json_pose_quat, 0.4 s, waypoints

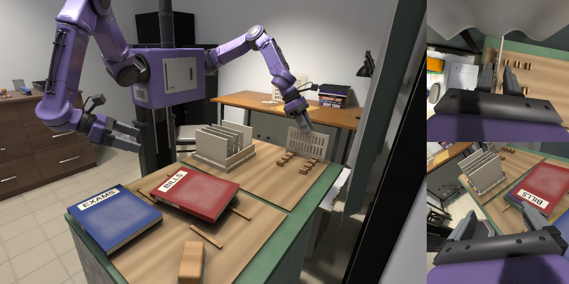R 333 -384 163, 41 77 -49, 86 -51 -9, 94. L 679 149 136, 58 3 -82, 0 -100 -3, 25. Base. Camera 938 -713 433, -60 70 -40, 76 65 0
{"right": {"position": [0.333, -0.384, 0.163], "rotation": [0.285, -0.761, -0.405, -0.419], "gripper": 0.094}, "left": {"position": [0.679, 0.149, 0.136], "rotation": [0.017, -0.953, 0.005, -0.303], "gripper": 0.025}, "base": [0.000, 0.000, 0.000]}

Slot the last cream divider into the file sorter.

{"right": {"position": [0.333, -0.383, 0.163]}, "left": {"position": [0.679, 0.149, 0.127], "rotation": [0.015, -0.951, 0.005, -0.307], "gripper": 0.000}}
